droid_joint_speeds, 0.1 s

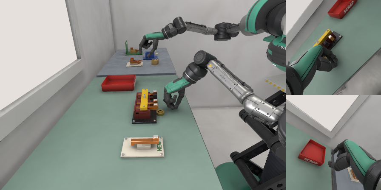R joints 37 71 -23 117 31 -58 53, 593 -356 171, 42 -7 -90, 89 -16 43, 15, tips 15 25 124, 15 68 125, 6 44 74, -10 40 66, -21 39 60. L joints 54 20 -62 108 22 -85 49, 485 -42 19, -1 0 -100, -95 32 1, 0, tips 15 -40 125, 24 -54 126, 6 -52 126, -10 -40 66, -21 -39 60. Torso joints 206. Base. Camera 605 601 378, 1 -90 -43, -100 1 -5

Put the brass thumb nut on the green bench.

[0.00, 0.00, 0.00, 0.00, 0.00, 0.00, 0.00, 0.84, 0.000, 0.000, 0.000, 0.000, 0.000, 0.000, 0.000, 0.000, 0.000, 0.000, 0.000, 0.000, 0.000, 0.000, 0.000, 0.00, -0.01, 0.00, 0.00, -0.02, -0.03, 0.04, 1.00, 0.000, 0.000, 0.000, 0.000, 0.000, 0.000, 0.000, 0.001, -0.010, 0.000, 0.000, 0.000, 0.000, 0.000, 0.000, 0.000, 0.000, 0.000, 0.00]
